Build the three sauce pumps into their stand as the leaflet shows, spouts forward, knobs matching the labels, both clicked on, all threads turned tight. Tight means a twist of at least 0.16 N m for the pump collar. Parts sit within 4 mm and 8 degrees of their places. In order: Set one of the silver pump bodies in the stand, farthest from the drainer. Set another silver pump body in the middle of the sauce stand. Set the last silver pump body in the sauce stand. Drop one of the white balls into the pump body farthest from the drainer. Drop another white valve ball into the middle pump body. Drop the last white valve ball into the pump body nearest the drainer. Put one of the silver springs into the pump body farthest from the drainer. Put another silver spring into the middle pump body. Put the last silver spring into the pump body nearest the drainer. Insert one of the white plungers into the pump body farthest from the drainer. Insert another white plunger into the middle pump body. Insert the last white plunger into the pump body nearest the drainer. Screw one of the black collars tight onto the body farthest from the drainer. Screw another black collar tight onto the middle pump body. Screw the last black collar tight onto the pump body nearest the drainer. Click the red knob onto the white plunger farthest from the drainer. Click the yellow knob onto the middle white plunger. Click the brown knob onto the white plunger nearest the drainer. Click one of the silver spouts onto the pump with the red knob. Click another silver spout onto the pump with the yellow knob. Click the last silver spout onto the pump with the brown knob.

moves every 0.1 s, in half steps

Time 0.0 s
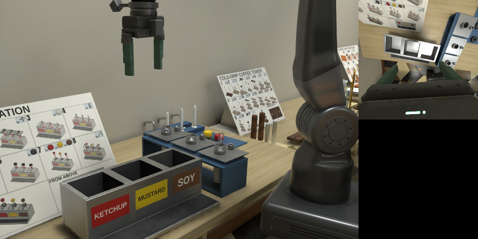C516 R474535481500600500550500586110e564458469

R503498501
B500496494
B500486480
B500474461
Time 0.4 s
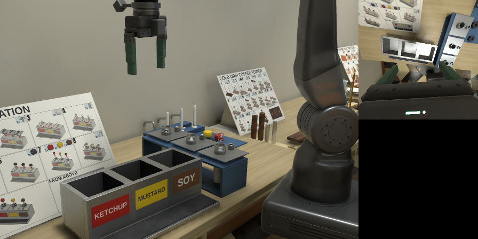C516 R477535489500600500554499584110e566458472

B499464447
B499460441
R502500499 B499463445
B499471456
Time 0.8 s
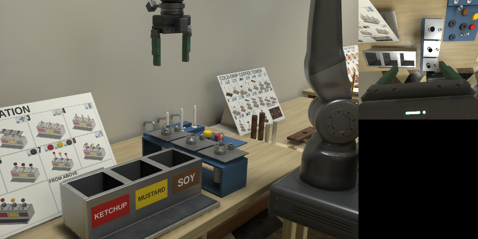C516 R490535520500600500566500575110e576458491

B499483474
hold
hold
hold
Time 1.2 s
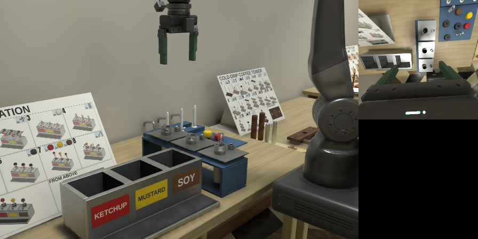C516 R495535527500600500569500572110e580458495

hold
hold
hold
hold
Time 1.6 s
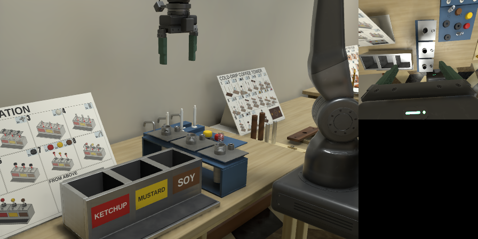C516 R495535527500600500569500572110e580458495

R511510494500488500500
R522524489500472500500
R535542481500450500500
R545556473500432500460
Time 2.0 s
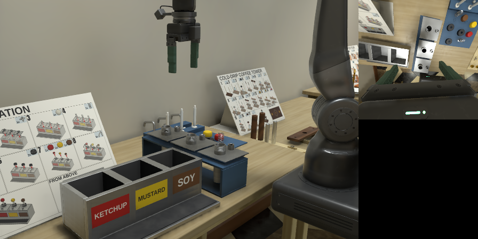C516 R500542524500600500547500588110e583458494

R551564468500422500460
R553568467500420500460
R553572467498420501500
R554574469500420500460
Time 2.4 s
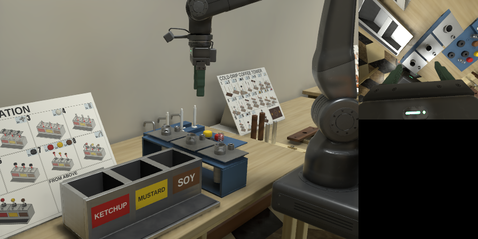C516 R510555518500600500497500600087e589457493

R554574469500420500465
R553576467500420500500
R551582468500430500500
R547580472500444500500
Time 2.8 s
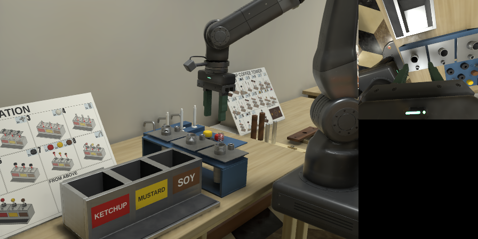C516 R522575510500600500439500579052e591456492

R533564480500468500500
R518544491
R508522497
hold
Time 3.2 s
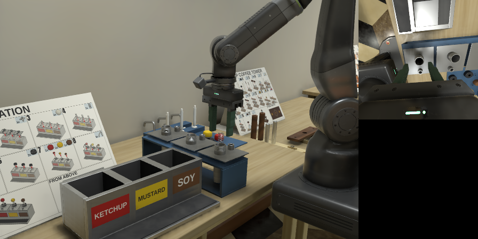C516 R526583508500600500432500573052e587457491

R500500500
hold
R501502502
R501516504
R500534507
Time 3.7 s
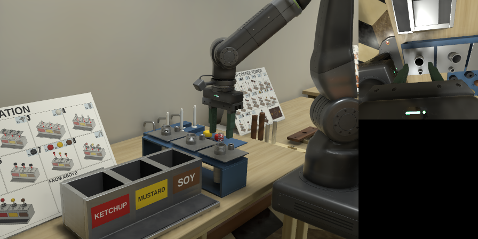C516 R526584509500600500432500573052e586457491

R498552507497500500500
R499560506
R501550504500500500500
R503532500
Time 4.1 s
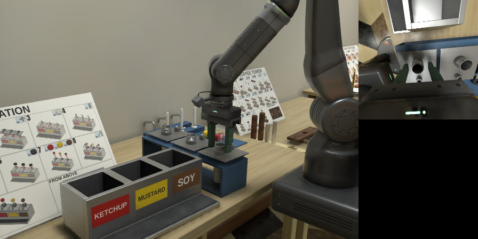C516 R525596510500600499432501573052e573460492

R502514499
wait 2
R501500502500500500460
R501500502500500500460
R503498500500500500460
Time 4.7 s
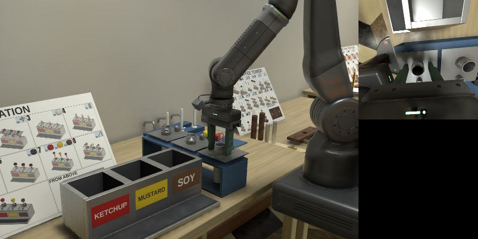C516 R525598510500600500432500573052e571460492

R502498499
R500500500500500500460
R500500500500500500468
hold
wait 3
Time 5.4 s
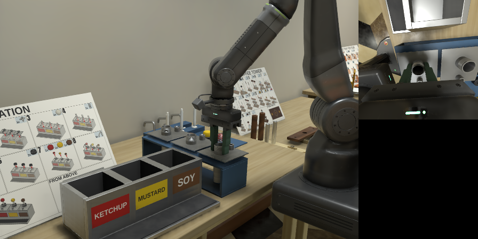C516 R525597509500600500432500573032e571460492

R501482502
R501458502
R501424502
R501400502
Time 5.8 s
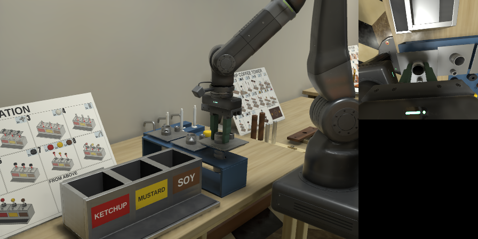C516 R525589510500600500432501573032e580458492

R501388502
R495390496500502500500
R470410480500518500500
R442434461500536500500
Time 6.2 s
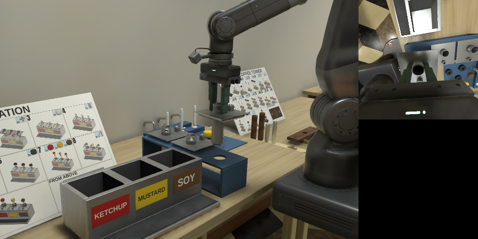C516 R522565507500600500439500579032e597456491

R419460446500548500500
R411478440500554500500
R407490438500556500500
R407492438498558501500
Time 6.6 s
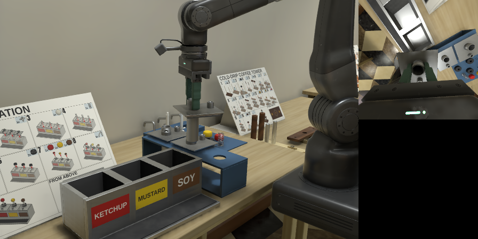C516 R502561494501600500475500597032e585457489

R407496438498558501500
R408498439498558501500
R408500439500556500500
R407500438500556500500
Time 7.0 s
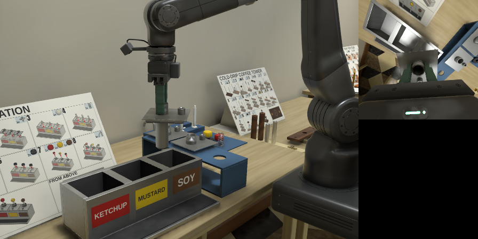C516 R482560481501600500517500598032e568461484

R409504436498558501500
R410506438500558503500
R411506440501558502500
R411510440500556500500
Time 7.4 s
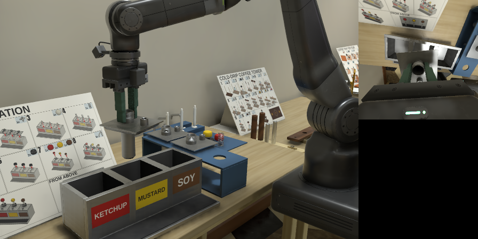C516 R462562467501600500557499582032e550469477

R411516440498548501500
R418520445498536501500
R438522459498520501500
R463520475
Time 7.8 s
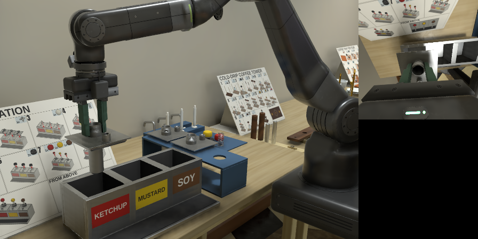C516 R446567456501600500574500567032e535481469

R486510491
hold
hold
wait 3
R504496499
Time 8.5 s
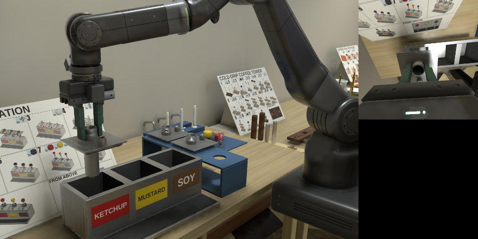C516 R445568456500600499574500567032e533483469

hold
hold
R504496502
hold
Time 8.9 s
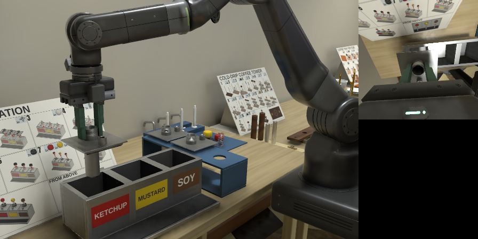C516 R445568456500600499574500567032e533482469

hold
R502496496
R501498492500498500500
hold
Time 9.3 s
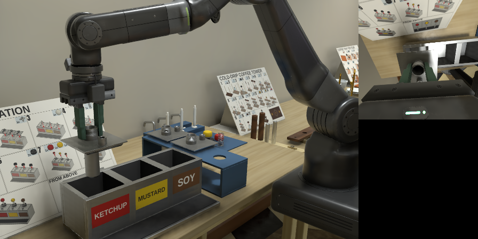C516 R445568455500600500574500568032e533483468

R502502499
R503528500
R503560500
R502584499
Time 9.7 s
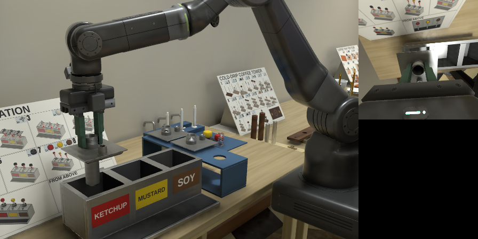C516 R445575455500600500573500568032e531484467

R503588500
R504566502
R503538500
R503524500
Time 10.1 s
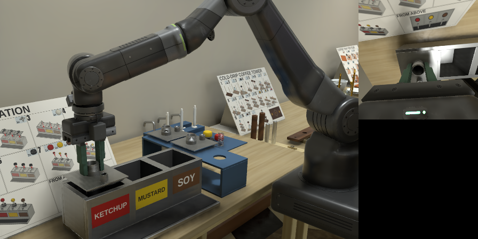C516 R445590455500600500573500568032e527489466

R503520500
R503512500
hold
hold
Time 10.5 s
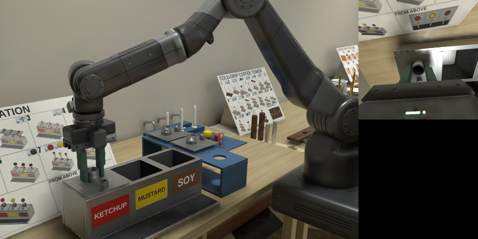C516 R445593454500600499573500568032e526490466

R503500500500500500520
hold
hold
hold
hold
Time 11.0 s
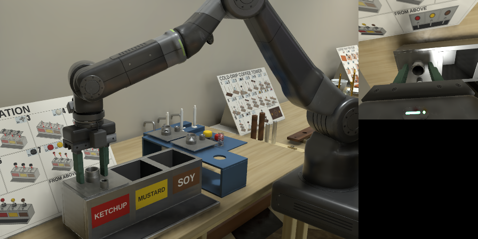C516 R445594454500600500573500568052e526490465

hold
R503478500
R501456502
R501426502
R506408505500496500500
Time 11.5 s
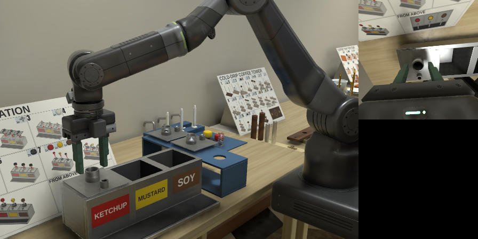C516 R445585455500600500573500568052e529487467

R527420532500480500500
R549450561500462500500
R563478580500450500500
R568496586500446500500
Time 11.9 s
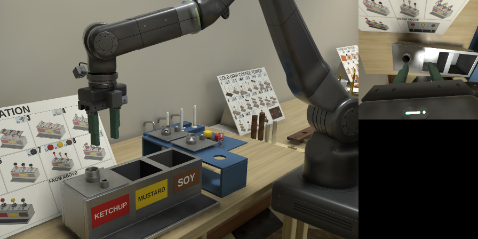C516 R454573465500600499554500584052e538477473

R570506588500446500500
R570510588500444500500
R571512587501444502500
R571514587503444500500
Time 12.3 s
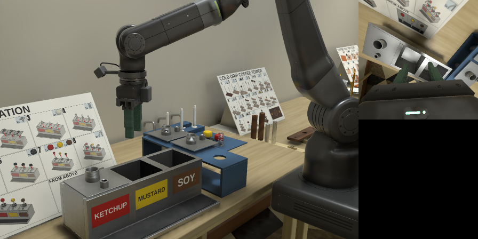C516 R468576484500600499516501599052e549470482

R571516587502444499500
R568516586500444500500
R568516586500446500500
R568518586502446499500
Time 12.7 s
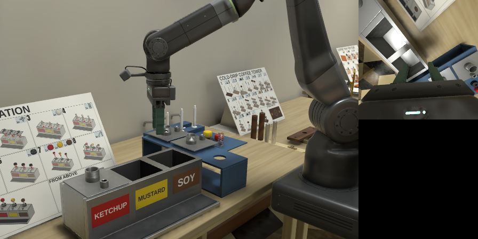C516 R483579503500600499475501597052e557465490

R568520586502444499500
R568520586500444500500
R568518586501452502500
R566518580503460500500
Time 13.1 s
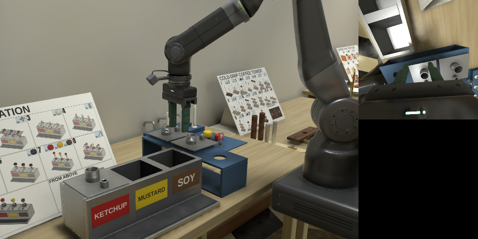C516 R496583519500600499443501582052e562463497

R553516563502476499500
R534510542
R516504521
R505500506
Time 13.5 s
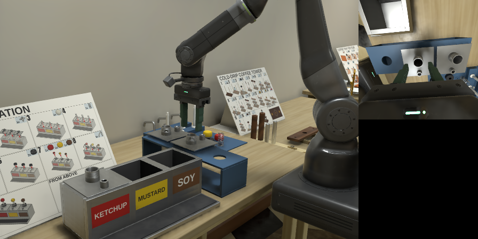C516 R505586531500600499432501573052e564463500

hold
hold
hold
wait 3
R502512499
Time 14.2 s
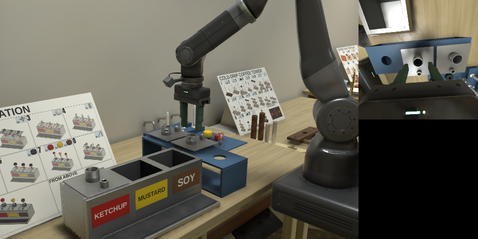C516 R505587531500600500432500573052e564463500

R502528499
R502540499
R502542499
R502534499
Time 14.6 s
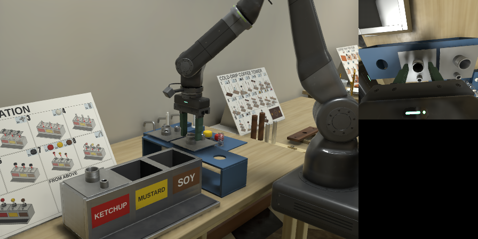C516 R505594531500600500432500573052e558465502

R502524499
hold
R503502500
hold
R503500500500500500460
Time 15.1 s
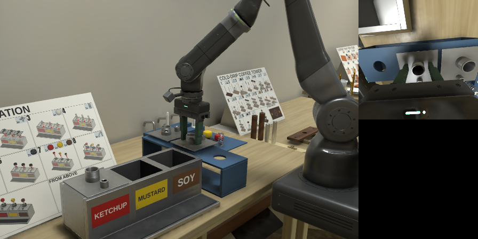C516 R505597531500600500432500573052e556466502

R502500499500500500460
R502498499500500500460
R500498500501500502460
R501498502501500502468
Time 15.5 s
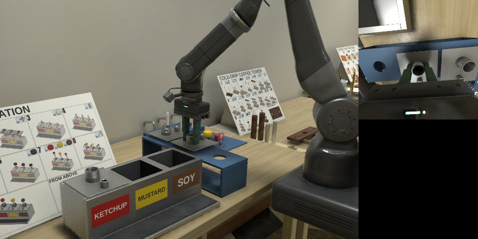C516 R505597531500600500432500573032e555466502

hold
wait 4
R502480499
R502458499
R503428500
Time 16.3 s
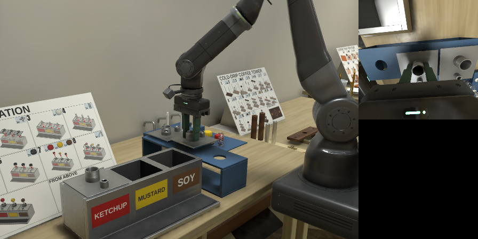C516 R505594531500600500432500573032e559465501

R503402500
R503390500
R499392496500504500500
R485408477499520498500
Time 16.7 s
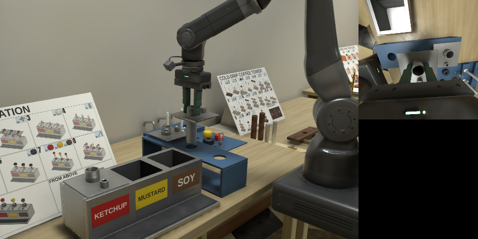C516 R505572531500600500433500574032e573460498

R468426451500540500500
R451454429500560500500
R443474415498572501500
R439488411498576501500
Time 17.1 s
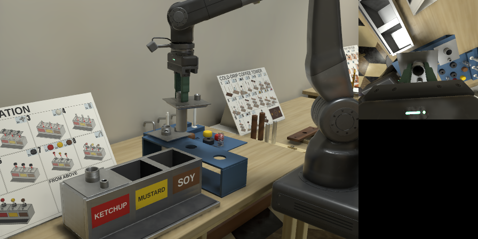C516 R496561517500600500468500595032e574459494

R439494411500578500500
R439500411500580500500
R439504411498578501500
R441508409498578501500
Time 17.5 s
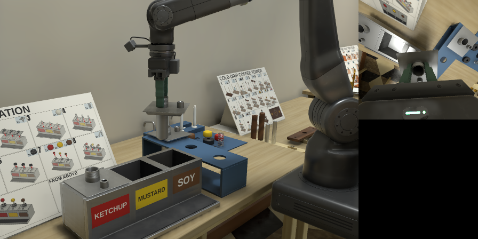C516 R484560500500600501518499598032e566462488

R442512411498578501500
R442518414498570501500
R447524420498558501500
R461528442500534500500
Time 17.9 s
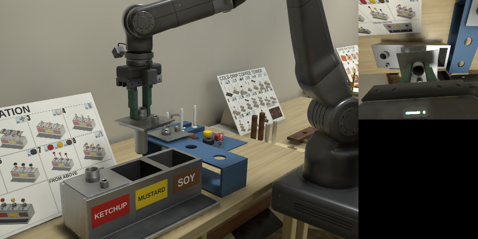C516 R471564481500600500566500575032e554467481

R477526467
R492514486498502501500
hold
R503498500
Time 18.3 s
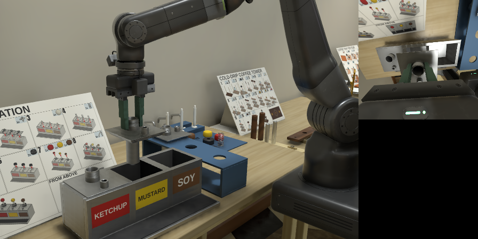C516 R467568474500600500573500568032e550469479

hold
hold
hold
R501500502
R501508502
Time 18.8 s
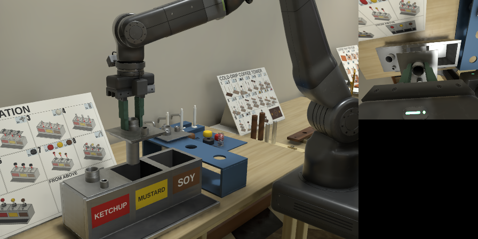C516 R466569475500600500573500568032e550469479

R501534502
R503562500
R503580500
R503584500
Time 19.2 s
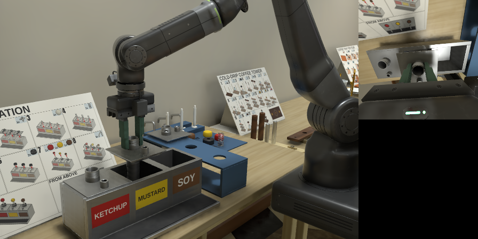C516 R466581475500600500573500568032e545472477

R503564500
R503538500
R503524500
R503520500
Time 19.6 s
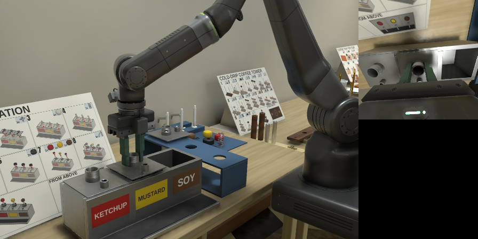C516 R466593475500600500573500568032e540476476

R503510500
hold
hold
R503500500500500500520
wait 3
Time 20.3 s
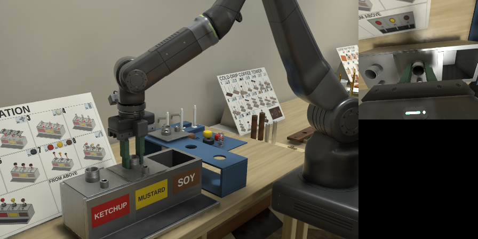C516 R466593474500600500573500568032e539477476

hold
hold
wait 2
R501482502
R501462502
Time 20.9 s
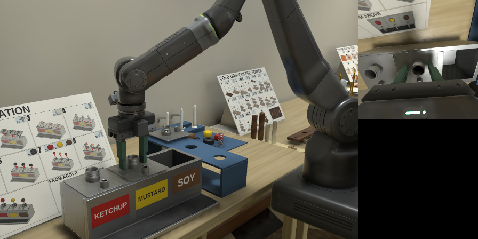C516 R466593475500600500573500568052e539476476

R504434505500498500500
R505416514500492500500
R513424543500474500500
R519446574500454500500
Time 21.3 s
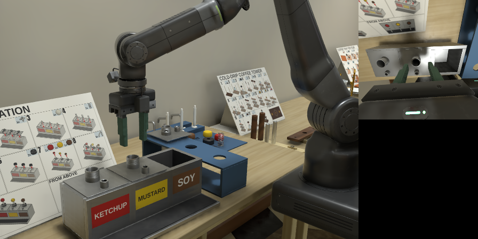C516 R468578479500600500567500574052e547471480

R522472594500442500500
R525490599500438500500
R526502601500438500500
R525506602500436500500
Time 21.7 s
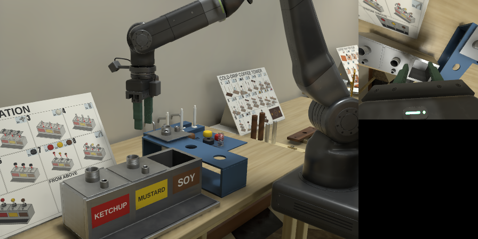C516 R472574499500600499529501596052e551468488

R528512602502436499500
R526516601503438500500
R525520599501438502500
R525522599500436500500
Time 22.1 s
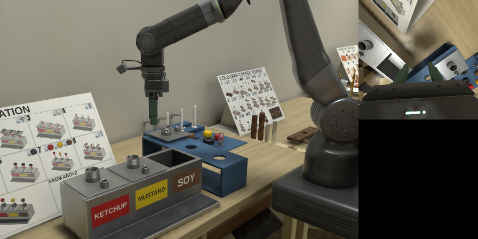C516 R477577518500600500488500599052e551468497

R525522599500436500500
R525524599501440502500
R526526596503446500500
R525524589503454500500
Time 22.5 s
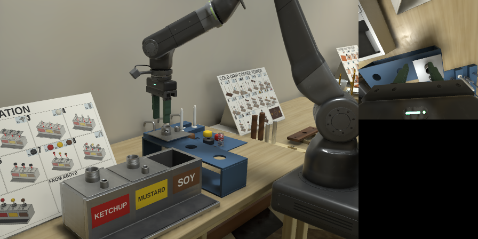C516 R483584542500600499442501581052e549471506

R519518568500472500500
R514512545500490500500
R507506520
R504500505
